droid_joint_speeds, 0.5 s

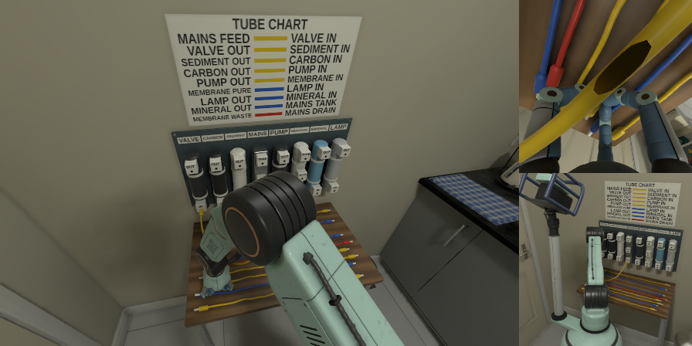R joints -34 43 104 -10 22 -143, 402 298 800, 7 6 -100, -99 -10 -7, 4, tips 0 -16 131, 2 2 132, -10 5 129. Torso joints 281. Base. Head -8 36. Camera 59 198 1547, 80 -11 -59, -14 -99 0

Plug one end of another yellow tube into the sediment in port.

[0.00, 0.00, 0.00, 0.00, 0.00, 0.00, 0.80, 0.000, 0.031, -0.028, -0.026, -0.016, -0.051, 0.032, -0.017, -0.046, 0.000, 0.000, 0.000, 0.000, 0.00, 0.00]
